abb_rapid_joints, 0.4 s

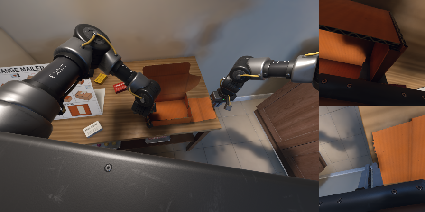R joints 86 27 -123 88 -56 -5 -44, 537 -263 825, 4 -3 -100, -25 97 -4, 6. L joints 82 6 -127 112 -71 -43 34, 451 135 823, 41 10 -91, -25 97 -1, 10. Torso joints 797. Base. Head 8 60. Camera 115 9 1476, 49 7 -87, 14 -99 0
T_ROB_R: MoveAbsJ [86.4,27.4,-123.0,88.0,-55.7,-5.0,-43.8], vmax, fine, tool0;
T_ROB_R: g_MoveTo 5.9;
T_ROB_L: MoveAbsJ [82.3,6.3,-127.2,111.8,-70.6,-42.6,34.1], vmax, fine, tool0;
T_ROB_L: g_MoveTo 9.6;
Set_torso [797.5];
Set_base [0.0,0.0,0.0];
Set_head [8.3,60.3];

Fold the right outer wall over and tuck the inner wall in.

T_ROB_R: MoveAbsJ [84.4,26.7,-122.4,86.1,-55.1,-5.9,-44.8], vmax, fine, tool0;
T_ROB_R: g_MoveTo 7.9;
T_ROB_L: MoveAbsJ [81.5,5.3,-128.7,111.3,-71.8,-45.1,35.7], vmax, fine, tool0;
T_ROB_L: g_MoveTo 8.8;
Set_torso [795.0];
Set_base [-0.1,0.0,0.0];
Set_head [8.2,60.2];
